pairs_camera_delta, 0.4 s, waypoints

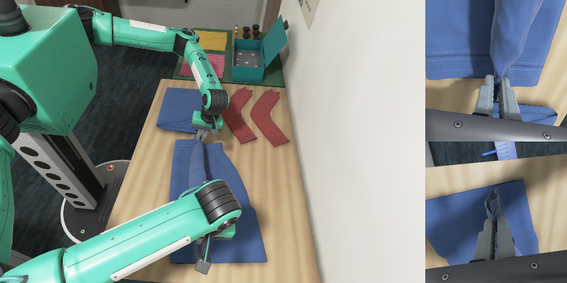R -25 248 595, -16 63 76, -99 -10 -13, 5. L -49 -16 947, -29 60 74, -96 -18 -22, 8. Base. Camera 804, 3 -63 -77

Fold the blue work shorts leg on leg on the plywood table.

R: position x=+33 y=+22 z=+29 rotation rx=+0.1 ry=-1.1 rz=+1.0 grip=-5 | L: position x=+22 y=+15 z=+19 rotation rx=+0.0 ry=-2.3 rz=+2.0 grip=-4 | base forward=+0 left=+0 turn_left=+0.0
